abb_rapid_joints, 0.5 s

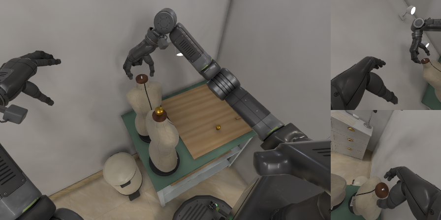R joints 95 17 -36 53 71 -98 -18, 618 -134 1176, -4 7 -100, 64 77 2, 68, tips 14 5 124, 24 88 125, 6 88 125, -10 41 65, -21 40 59. L joints 100 22 -30 51 87 -77 -28, 644 145 1316, 33 -47 -82, -47 67 -57, 96, tips 15 12 123, 21 -106 124, 4 -106 125, -13 -107 122, -28 -104 102. Torso joints 271. Base. Camera 164 170 1640, 44 -41 -80, -72 -70 -3
T_ROB_R: MoveAbsJ [95.1,16.7,-35.5,52.8,71.2,-97.9,-18.2], vmax, fine, tool0;
T_ROB_R: g_MoveTo 67.9;
T_ROB_R: Set_thumb [14.5,5.2,124.4];
T_ROB_R: Set_index [23.8,88.3,125.5];
T_ROB_R: Set_middle [6.2,87.8,125.1];
T_ROB_R: Set_ring [-9.9,40.8,65.4];
T_ROB_R: Set_little [-21.3,39.7,58.7];
T_ROB_L: MoveAbsJ [99.5,22.5,-29.8,51.3,87.1,-77.4,-28.4], vmax, fine, tool0;
T_ROB_L: g_MoveTo 96.0;
T_ROB_L: Set_thumb [15.0,12.0,123.1];
T_ROB_L: Set_index [21.1,-105.7,124.2];
T_ROB_L: Set_middle [4.0,-106.2,125.3];
T_ROB_L: Set_ring [-12.6,-106.9,121.5];
T_ROB_L: Set_little [-28.1,-104.4,102.2];
Set_torso [271.2];
Set_base [0.0,0.0,0.0];

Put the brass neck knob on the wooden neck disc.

T_ROB_R: MoveAbsJ [76.1,35.4,-19.8,92.3,83.0,-95.3,-2.5], vmax, fine, tool0;
T_ROB_R: Set_thumb [14.6,5.3,124.4];
T_ROB_R: Set_index [23.5,87.7,124.9];
T_ROB_R: Set_ring [-9.9,40.3,65.5];
T_ROB_R: Set_little [-21.1,39.2,59.2];
T_ROB_L: MoveAbsJ [99.6,22.5,-29.8,51.2,87.1,-77.4,-28.5], vmax, fine, tool0;
T_ROB_L: Set_index [21.1,-105.6,124.2];
Set_base [-0.1,0.0,0.0];
